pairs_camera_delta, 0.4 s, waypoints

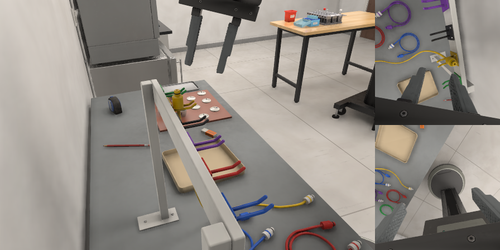R 285 -378 697, 6 86 51, 48 -47 74, 110. L 29 -101 441, -21 88 42, -96 -26 6, 40. Camera 561, -6 -86 -51

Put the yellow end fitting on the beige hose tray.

R: position x=+0 y=+0 z=+0 | L: position x=-3 y=+11 z=+8 rotation rx=-14.9 ry=+21.7 rz=+24.2
